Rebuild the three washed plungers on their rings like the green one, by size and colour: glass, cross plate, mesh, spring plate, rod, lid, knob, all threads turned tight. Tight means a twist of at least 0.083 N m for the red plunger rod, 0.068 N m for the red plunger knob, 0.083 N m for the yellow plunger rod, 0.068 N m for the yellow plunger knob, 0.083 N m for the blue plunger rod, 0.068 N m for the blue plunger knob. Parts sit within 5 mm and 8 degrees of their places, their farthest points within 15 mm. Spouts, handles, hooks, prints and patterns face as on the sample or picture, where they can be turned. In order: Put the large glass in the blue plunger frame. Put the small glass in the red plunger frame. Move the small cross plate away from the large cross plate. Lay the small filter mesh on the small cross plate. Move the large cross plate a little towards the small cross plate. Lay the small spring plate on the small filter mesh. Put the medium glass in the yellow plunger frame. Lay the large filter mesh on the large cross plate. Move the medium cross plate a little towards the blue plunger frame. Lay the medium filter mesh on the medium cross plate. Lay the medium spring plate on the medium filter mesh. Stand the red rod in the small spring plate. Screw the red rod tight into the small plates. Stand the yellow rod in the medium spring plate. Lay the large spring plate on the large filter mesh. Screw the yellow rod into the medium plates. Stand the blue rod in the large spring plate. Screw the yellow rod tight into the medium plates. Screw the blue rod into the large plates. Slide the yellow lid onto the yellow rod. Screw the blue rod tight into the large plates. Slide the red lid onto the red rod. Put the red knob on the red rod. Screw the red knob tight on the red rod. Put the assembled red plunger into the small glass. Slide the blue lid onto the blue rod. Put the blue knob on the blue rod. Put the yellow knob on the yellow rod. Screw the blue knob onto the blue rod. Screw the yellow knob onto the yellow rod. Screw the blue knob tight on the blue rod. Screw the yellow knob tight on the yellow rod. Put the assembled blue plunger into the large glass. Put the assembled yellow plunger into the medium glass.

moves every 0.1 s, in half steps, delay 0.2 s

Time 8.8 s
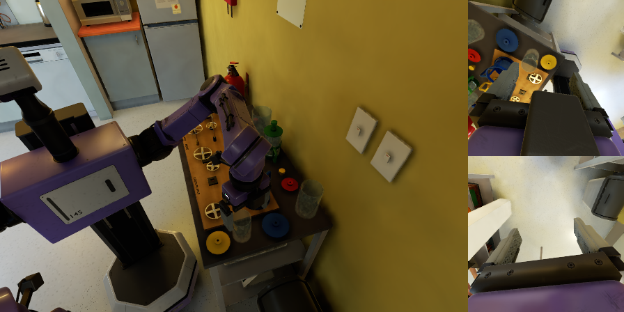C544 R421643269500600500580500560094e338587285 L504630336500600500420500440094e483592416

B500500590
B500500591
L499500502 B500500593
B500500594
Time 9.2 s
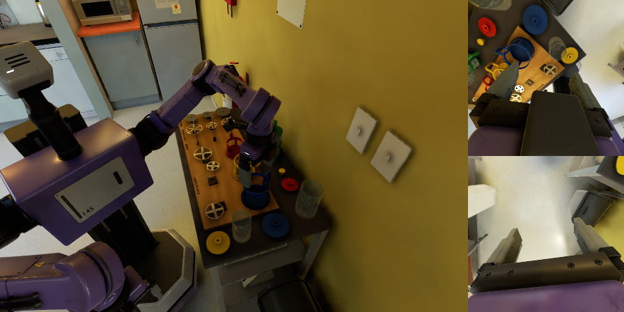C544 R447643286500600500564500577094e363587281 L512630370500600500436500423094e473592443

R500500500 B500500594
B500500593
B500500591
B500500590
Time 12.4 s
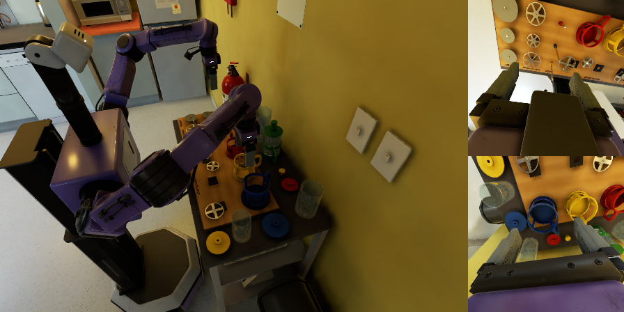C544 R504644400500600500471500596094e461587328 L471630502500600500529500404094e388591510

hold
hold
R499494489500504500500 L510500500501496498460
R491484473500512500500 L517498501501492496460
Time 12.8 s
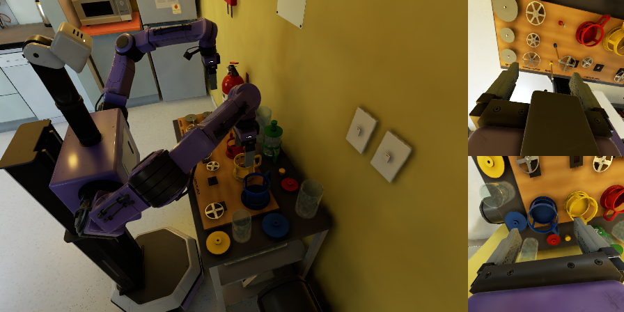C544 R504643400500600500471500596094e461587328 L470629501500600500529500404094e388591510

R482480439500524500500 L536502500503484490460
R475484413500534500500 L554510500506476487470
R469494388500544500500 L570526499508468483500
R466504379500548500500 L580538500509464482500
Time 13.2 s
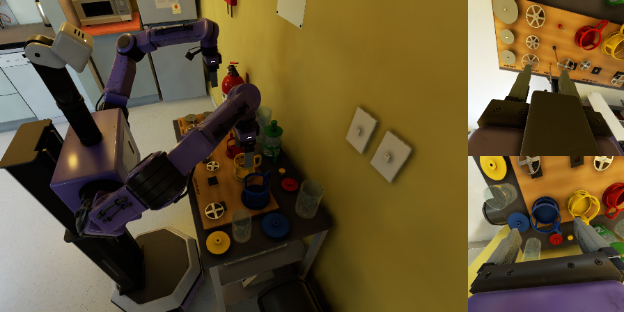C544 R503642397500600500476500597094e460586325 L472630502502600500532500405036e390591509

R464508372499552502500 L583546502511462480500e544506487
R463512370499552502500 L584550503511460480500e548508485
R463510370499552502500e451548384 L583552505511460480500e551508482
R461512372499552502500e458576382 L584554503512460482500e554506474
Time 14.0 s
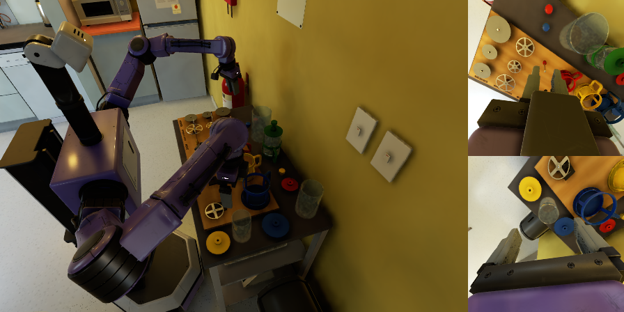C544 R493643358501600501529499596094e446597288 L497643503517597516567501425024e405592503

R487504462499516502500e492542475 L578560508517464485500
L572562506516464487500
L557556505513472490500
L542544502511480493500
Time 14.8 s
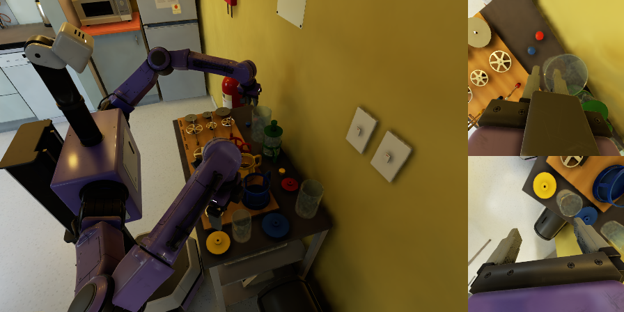C544 R489644344500600500547500588094e443611278 L518659504519591537588501452024e424598489

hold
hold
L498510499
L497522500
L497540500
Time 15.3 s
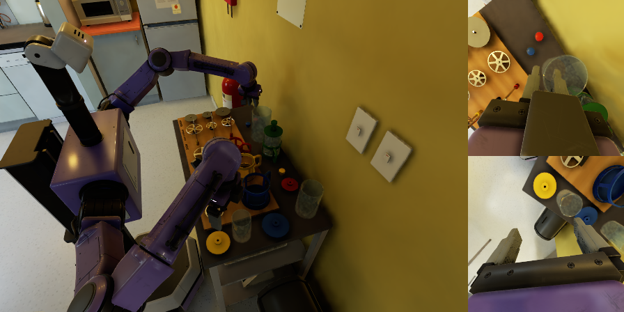C544 R489644344500600500547500588094e443611278 L518660505520591537588500453024e424598489

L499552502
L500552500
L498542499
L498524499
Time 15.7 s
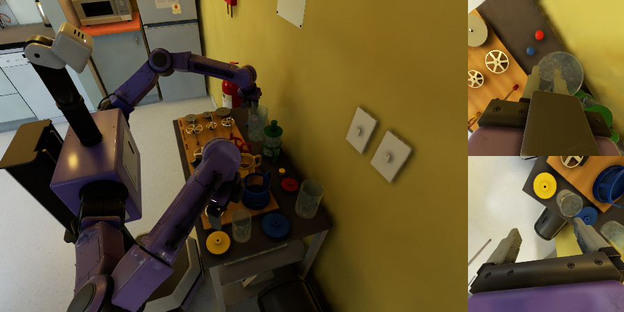C544 R489644344500600500547500588094e443611278 L518664505519591538588500453024e425599489

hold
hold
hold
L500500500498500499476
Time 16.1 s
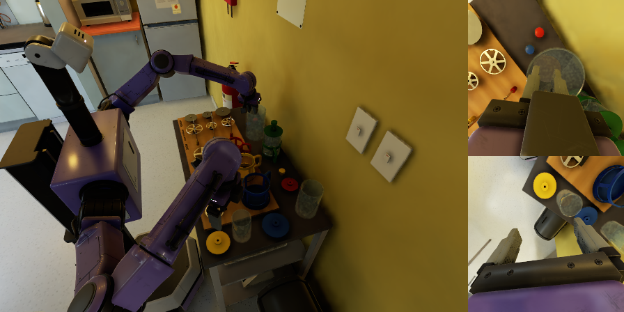C544 R489644344500600500547500588094e443611278 L518670504520591537588500453024e426601489

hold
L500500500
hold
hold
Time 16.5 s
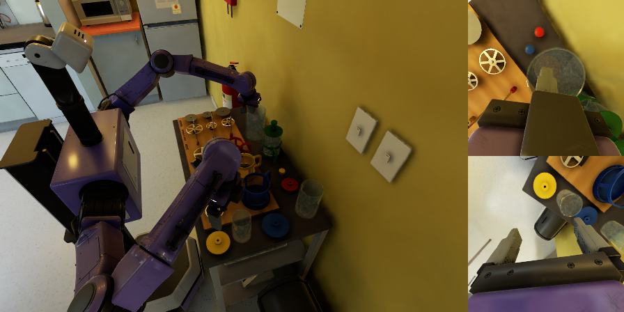C544 R489644344500600500547500588094e443611278 L518670504520591537588500453000e425601490

hold
L500486500
L499472502500500500524e495494503
L488450508e481482511
L473440517e468474518
L464446523e461470523
L461464523e461476523
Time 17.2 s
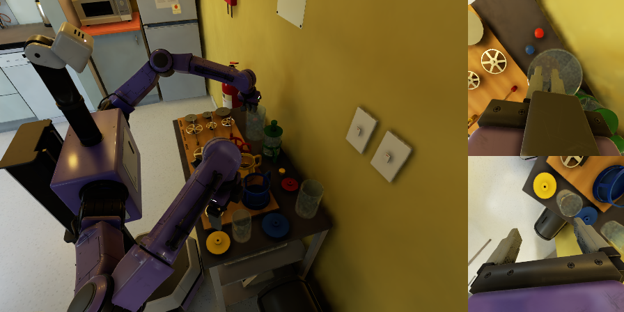C544 R489644344500600500547500588094e443611278 L518667505520591537588500453024e425600490

L472484516
hold
hold
L500500500
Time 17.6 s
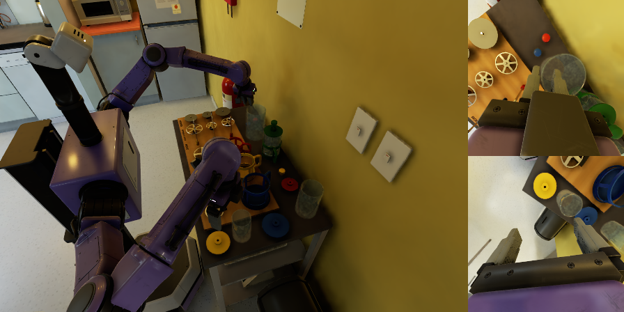C544 R489644344500600500547500588094e443611278 L512660508520591537588499453024e418595494

hold
hold
L500510500
L500522500502500501500
L500540500
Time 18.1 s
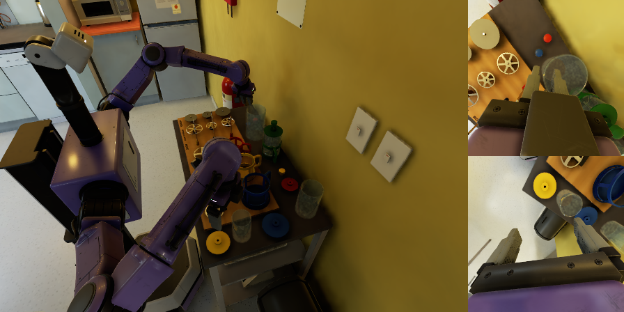C544 R489644344500600500547500588094e443611278 L512659508520591537588500453024e418595494

L500552500
L499552502
L499542502
L499526502
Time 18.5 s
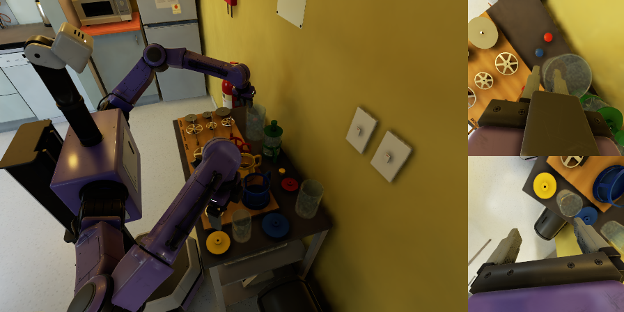C544 R489644344500600500547500588094e443611278 L512664508519591538588500453024e419596494

hold
hold
hold
L500500500500500500476
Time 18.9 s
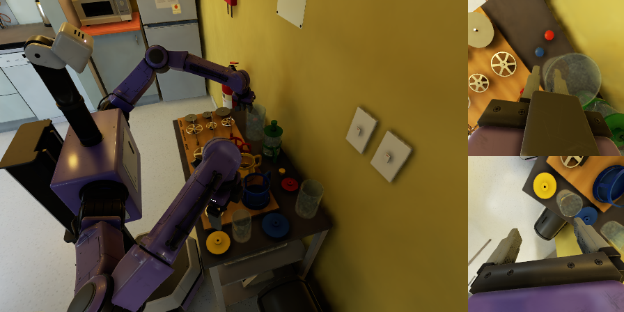C544 R489644344500600500547500588094e443611278 L511670508519591537588500453024e420598494

hold
hold
hold
hold
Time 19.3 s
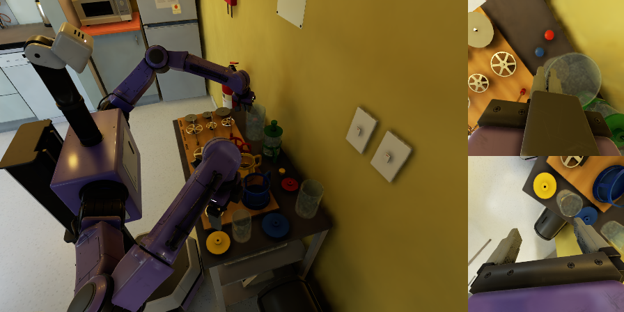C544 R489644344500600500547500588094e443611278 L511670508519591538588500453005e420598494

hold
Le498512516
Le495524529
Le493538541
Le493546543
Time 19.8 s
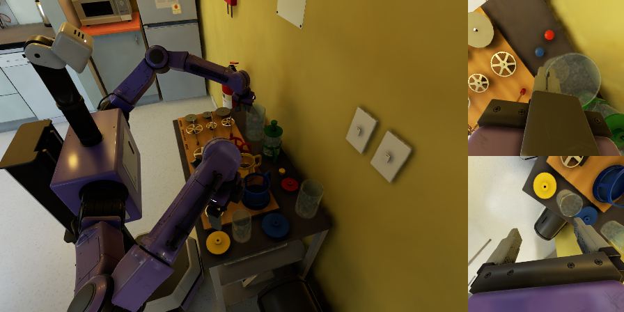C544 R489644344500600500547500588094e443611278 L511670508519591538588501453005e420598494

Le495550542
L500496500e496548537
L501484498e493530525
L498468493e493508512
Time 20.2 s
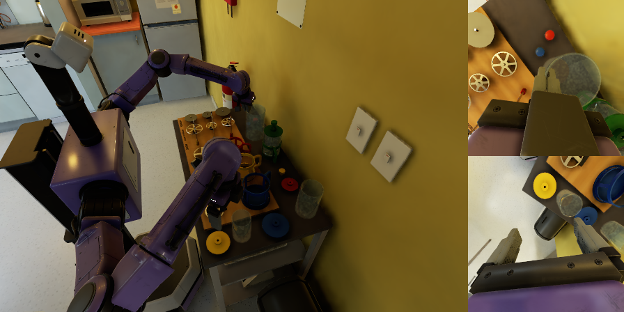C544 R489644344500600500547500588094e443611278 L511670508519591538588501453005e419604500

L490440477e487480500
L481416454e483462492
L472398432500500497500
L468394415
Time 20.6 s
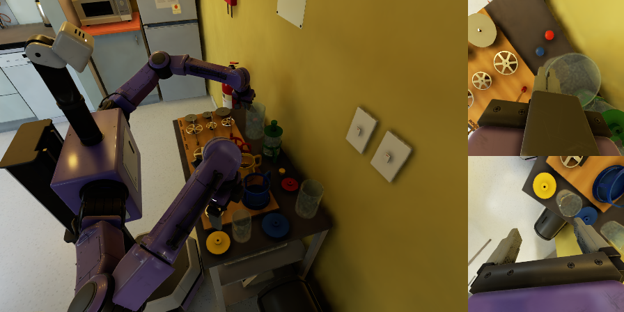C544 R489644345500600500547500588094e443611278 L511665507519591538588501453005e419607503

L465398403
L465408393e487442462
L465424383e492448455
L466442373e499454450
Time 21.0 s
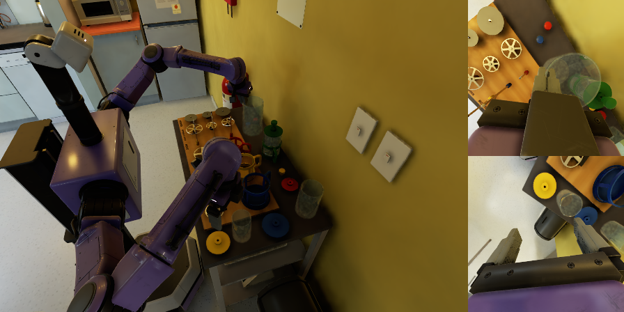C544 R489644344500600500547500588094e443611278 L506649494519591537588500453005e416599500

L469458365e503456441
L473470361e510460433
L478476357e516464426
L484480357e521470419
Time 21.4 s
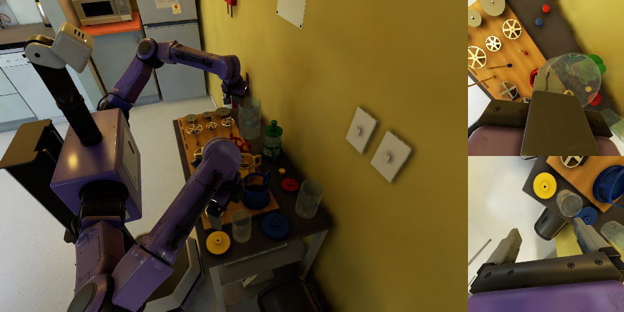C544 R489644344500600500547500588094e443611278 L501640474520591538588500453005e415591492

L490482356e524476412
L494484357e526484406
L500486356e528490397
L505486356e528498392
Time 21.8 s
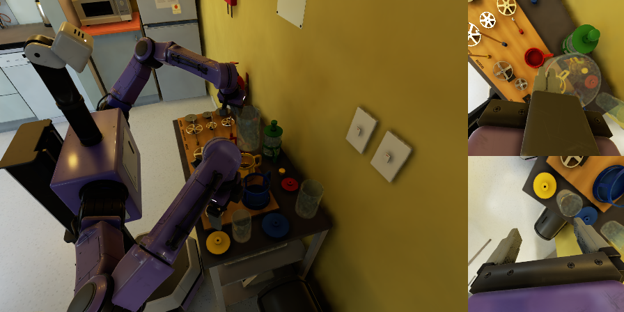C544 R489644344500600500547500588094e443611278 L499637451519591538588501453005e419586480

L510490357e530510386
L515494359e531522381
L519504364e533536385
L520514378e534548397
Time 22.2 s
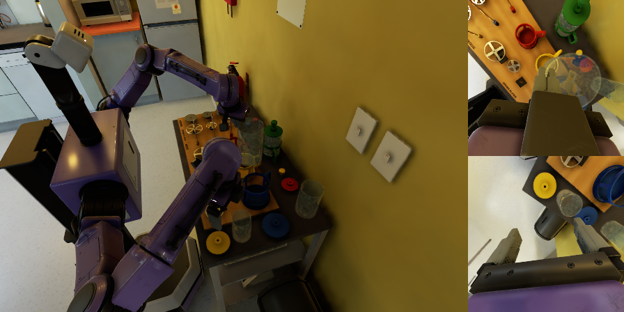C544 R489644344500600500547500588094e443611278 L501635429519591538589501453005e424585463

L518522407e531550425
L513522439e526544454
L508516471
hold
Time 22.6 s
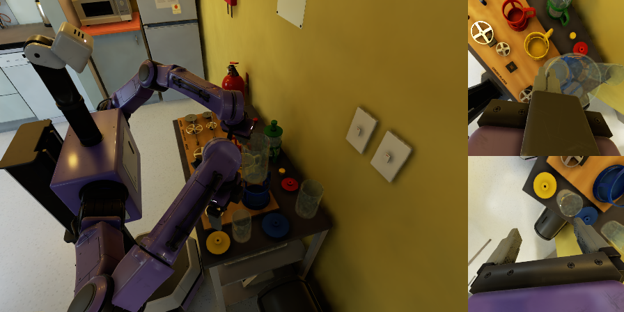C544 R489644344500600500547500588094e443611278 L504638410519591538588501453005e430592445

hold
hold
hold
hold
Le507506508
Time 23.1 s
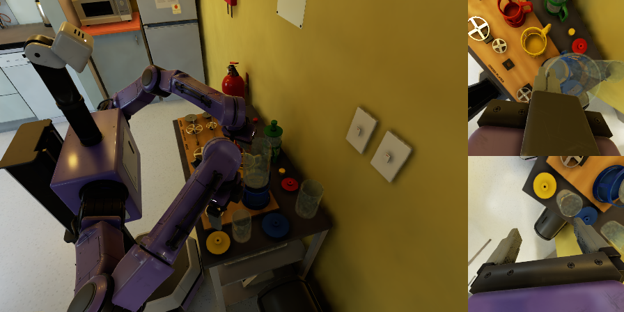C544 R489644344500600500547500588094e443611278 L505639407519591538588500453005e432595443

Le512514514
L498498499
L500504490e512520502
L501512480
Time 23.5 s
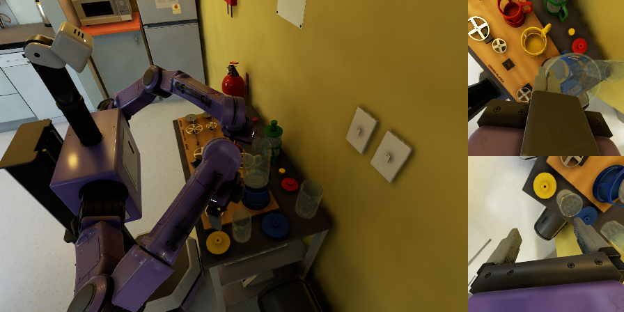C544 R489644344500600500547500588094e443611278 L505639407520591538588500453005e432596443

L501522480
L500528487
L499530494
L498528499
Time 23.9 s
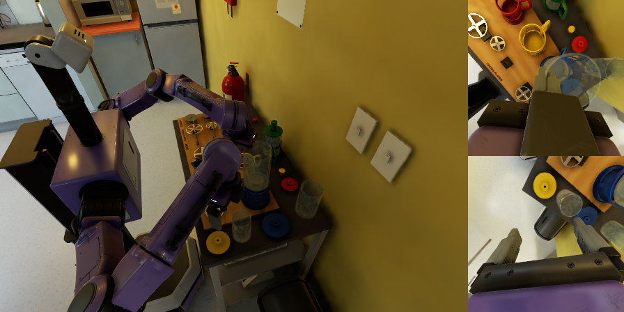C544 R489644344500600500547500588094e443611278 L505642405519591538588500453005e434599443

L499522502
L500516500
hold
hold
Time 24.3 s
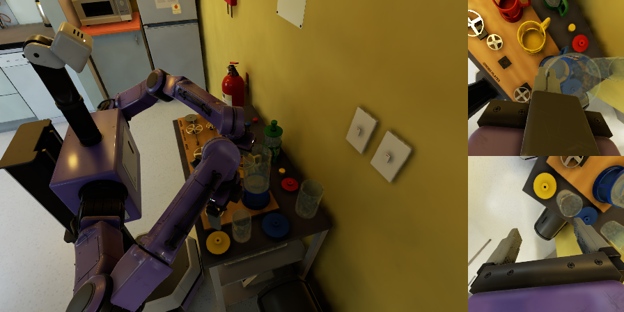C544 R489644344500600500547500588094e443611278 L505645405521590538588499453005e435600443

hold
L500500503500504500500
L500498503500510500500
L503496505499520502500
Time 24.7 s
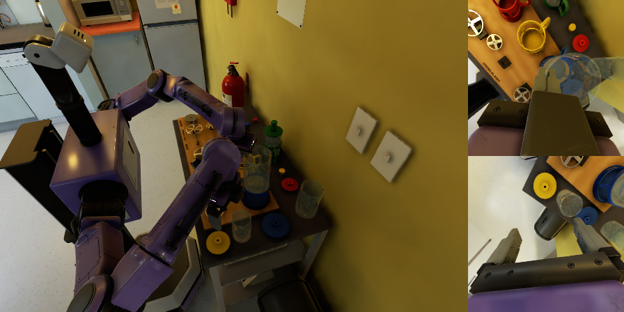C544 R489644344500600500547500588094e443611278 L505646405520590538588500453005e435600443

L507496508499528502500
L507496511500530500500
L507496511500528500500
L508498509500528500500
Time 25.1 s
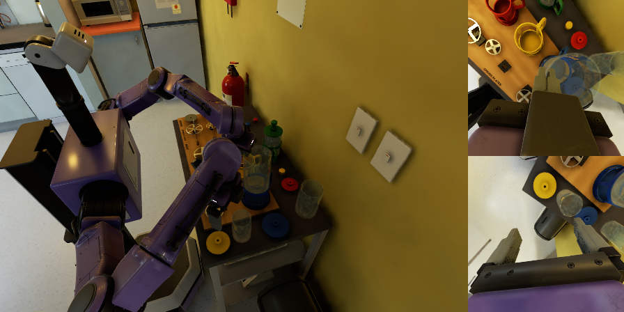C544 R489644344500600500547500588094e443611278 L506646406524591535583500444005e435599446

L508496509500530500500
L508498506498530499500
L508498509500530500500
L508498506500528500500
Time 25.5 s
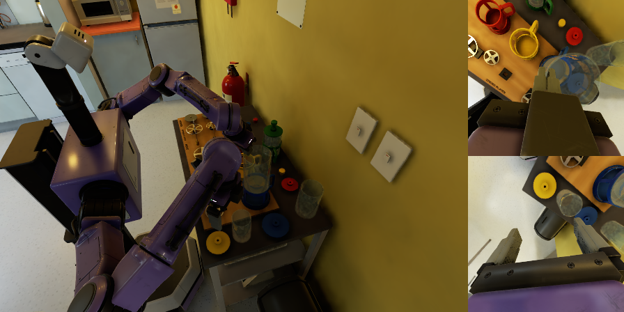C544 R489644344500600500547500588094e443611278 L507646407529591531573500431005e435599452

L508496506500528500500
L511498506500530500500e508516535
L511498506498532499500e508516537
L511498506498530499500
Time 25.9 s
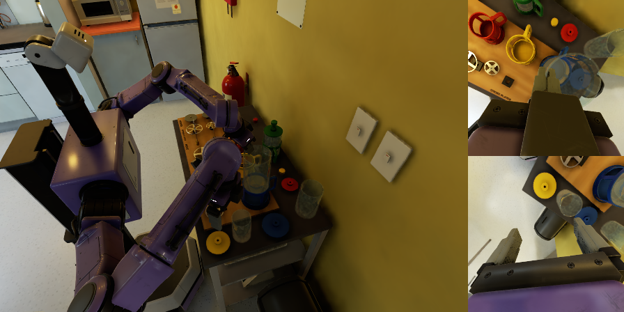C544 R489644344500600500547500588094e443611278 L509646408534591526561500421005e435599457

L508498506500528500500
L509496505500530500500
L510496503500532500500
L510498503500530500500
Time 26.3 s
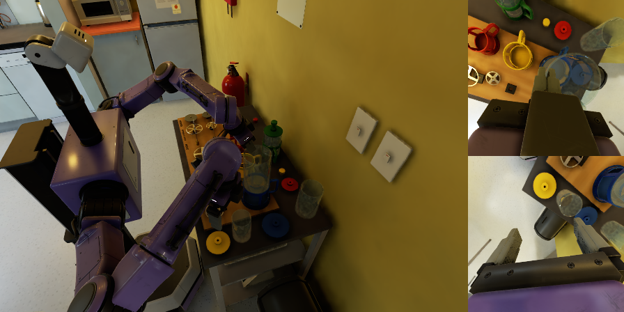C544 R489644344500600500547500588094e443611278 L511646409538590520547500412005e436602462

L510498503498528499500
L510498503498528499500e507520523
L512498502500532500500e507524523
L512496502500530500500e507522521
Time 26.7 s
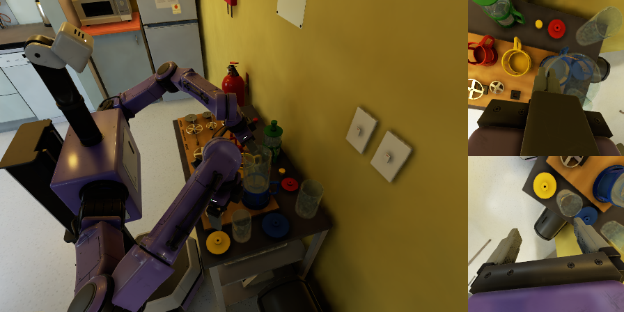C544 R489644344500600500547500588094e443611278 L512646410540590513531500405005e437603466

L512498502500528500500e506520518
L512498502498528499500
L511498499498530499500
L513498500500532500500
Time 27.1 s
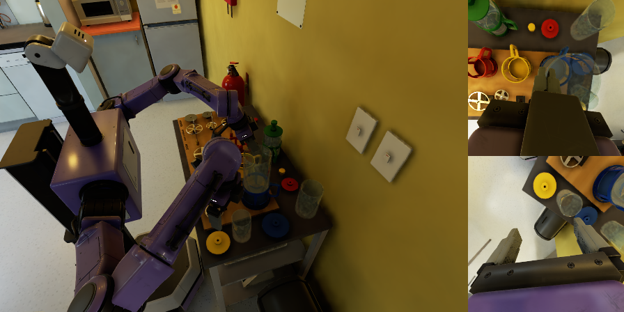C544 R489644344500600500547500588094e443611278 L514646410542591507515500401005e438607470

L511496499500530500500
L511498499500530500500
L510498497498528499500
L510498497498530499500e508524509
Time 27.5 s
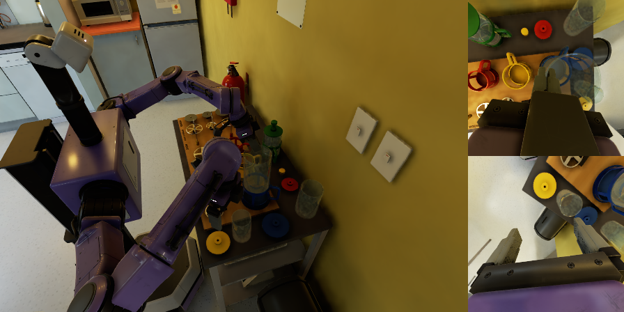C544 R489644344500600500547500588094e443611278 L517646410542591499498500400005e438610472

L511498496498530499500
L510498497500530500500
L511498496500528500500
L511496496500530500500
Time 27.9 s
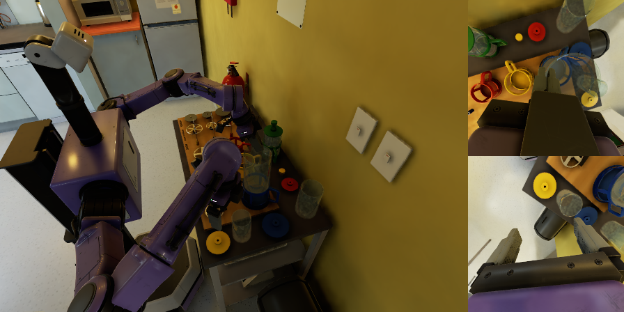C544 R489644344500600500547500588094e443611278 L518646410542590492482500402005e439613474

L511498493500532500500
L509498495498530499500
L509498495498528499500
L509498495498528499500e509522495
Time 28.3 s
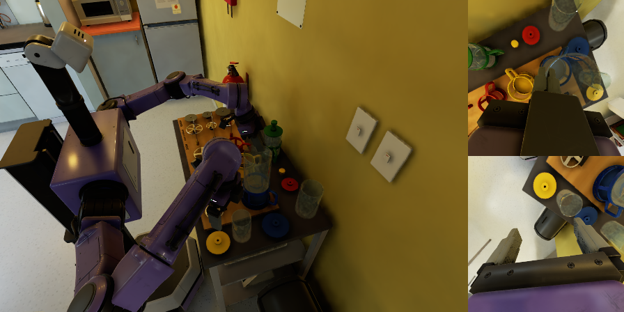C544 R489644344500600500547500588094e443611278 L520646409540591486465500406005e440616474

L509498492500532500500
L509498492500530500500
L508498493500528500500
L506498492500528500500
